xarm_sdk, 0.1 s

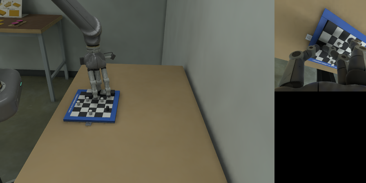R 480 147 57, 1 -6 -100, 7 -100 6, 7, tips 0 -14 175, 30 95 176, 0 16 177, -30 99 175. Base. Camera 344 -804 588, 29 81 -51, 94 -33 3
arm.set_servo_cartesian([479.5, 146.9, 56.8, 176.4, -0.1, 3.9])
arm.set_gripper_position(40)
arm.move_thumb(0.0, -14.2, 174.9)
arm.move_index(30.3, 94.7, 176.1)
arm.move_middle(0.0, 16.3, 177.1)
arm.move_ring(-30.3, 99.1, 175.0)
base.move(0.0, 0.0, 0.0)

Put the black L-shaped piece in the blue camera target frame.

arm.set_servo_cartesian([479.1, 146.9, 54.6, 176.5, -0.1, 4.0])
arm.set_gripper_position(0)
arm.move_thumb(0.0, 5.2, 165.3)
arm.move_index(30.3, 94.4, 176.2)
arm.move_middle(0.0, -14.4, 161.1)
arm.move_ring(-30.3, 98.9, 175.1)
